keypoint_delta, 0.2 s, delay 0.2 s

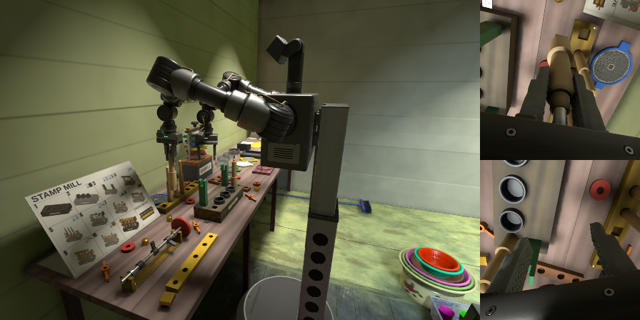R -165 332 1126, 0 100 0, -100 0 -8, 64. L -317 307 1031, 0 100 0, -94 -1 35, 24. Base. Camera 591, 0 29 96, 100 -1 0

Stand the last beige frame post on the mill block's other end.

R524525596496499525506500479 L578432480525501491480500508 B500500500
